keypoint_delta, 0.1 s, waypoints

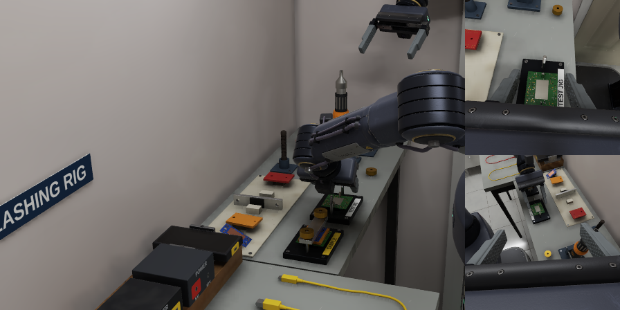R 337 330 1533, -51 59 -63, -78 -1 63, 110. L 193 565 1314, 29 64 71, 92 0 -38, 66. Camera 619, -2 35 94, 100 5 0

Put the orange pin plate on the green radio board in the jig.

R500500500500500501500500501 L498478491483500516477499498
